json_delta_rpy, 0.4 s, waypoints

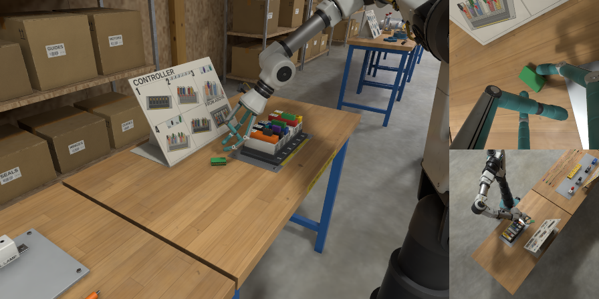R 504 -380 931, 54 20 -82, -77 -27 -57, 58, tips 0 53 154, 24 13 199, -23 13 199. Base. Camera 288 504 1398, 20 -86 -48, -97 -24 2

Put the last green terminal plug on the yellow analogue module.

{"arm": {"position": {"x": 14.2, "y": 18.4, "z": -50.0}, "rotation": {"roll": -0.4, "pitch": -0.1, "yaw": 0.5}, "thumb": {"thumb_x": 0.0, "thumb_y": 0.4, "thumb_z": -0.4}, "index": {"index_x": -0.6, "index_y": 0.2, "index_z": -0.6}, "middle": {"middle_x": 0.6, "middle_y": -0.1, "middle_z": -0.6}}, "base": {"forward": -0.1, "left": 0.1, "turn_left": 0.0}}
